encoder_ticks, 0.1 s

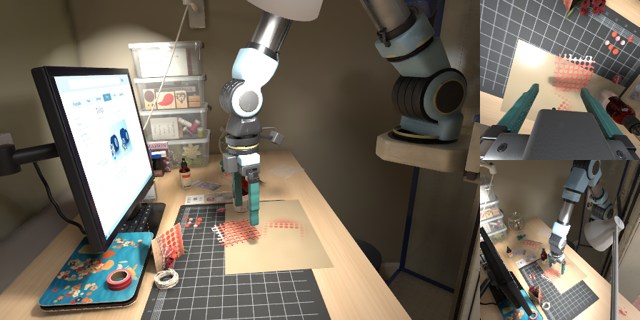R joints 31 32 5 121 -8 28 1, 552 -341 74, -2 -2 -100, -36 -93 2, 80. Torso joints 614. Camera 953 97 387, -63 -71 -31, -74 68 -5
2406,2411,2103,3419,1951,2369,2064,80,614

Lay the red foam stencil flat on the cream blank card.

2428,2436,2099,3395,1952,2369,2048,80,614
